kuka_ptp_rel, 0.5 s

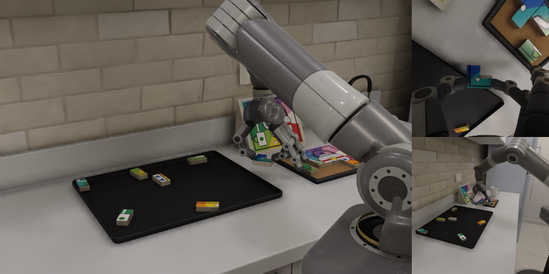R joints 1 55 -61 89 26 80 74, 520 -388 55, -4 0 -100, -98 -20 3, 45, tips 0 -37 159, 30 109 169, 0 32 160, -30 109 169. Torso joints 771. Base. Camera -93 733 562, 55 -76 -33, -81 -58 -1

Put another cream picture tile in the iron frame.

PTP_REL {A1 13.14, A2 9.43, A3 -3.36, A4 -14.67, A5 2.68, A6 10.26, A7 20.51}
GRIP(30.2)
